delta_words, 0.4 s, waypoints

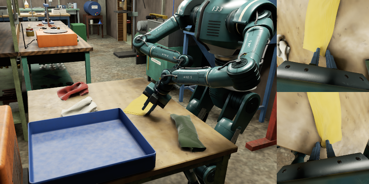R 131 490 1213, -51 86 5, -81 -50 31, 20. L 47 491 1021, -41 86 31, 80 50 -34, 20. Base. Camera 518, 1 37 93, 100 -2 0

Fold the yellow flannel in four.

R right 4 up 10 near 2 tipright 1 open 14 L right 4 up 10 near 2 tipright 2 open 14 B500500500
